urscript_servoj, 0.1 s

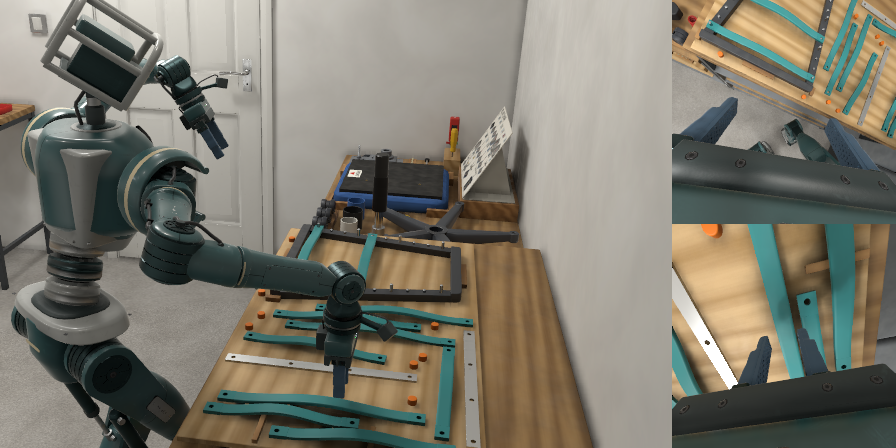R joints 82 128 -101 105 -90 71 33, 133 -616 872, 0 -1 -100, -82 -57 0, 34. L joints 112 30 -75 124 -81 78 -122, 340 -8 1143, 31 -40 -86, -68 -73 10, 110. Torso joints 379. Base. Camera -674 -1346 1641, 67 63 -38, 69 -72 3
servoj([1.4306, 2.2258, -1.7688, 1.8411, -1.5759, 1.2465, 0.5746]) # right
rq_move(176) # right
servoj([1.9621, 0.5263, -1.3175, 2.1626, -1.4134, 1.3670, -2.1309]) # left
rq_move(0) # left
set_torso([0.379])
set_base([0.000, 0.000, 0.0000])

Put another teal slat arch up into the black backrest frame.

servoj([1.4345, 2.2442, -1.8282, 1.8776, -1.6006, 1.1977, 0.5937]) # right
servoj([1.9616, 0.5260, -1.3185, 2.1634, -1.4151, 1.3662, -2.1298]) # left
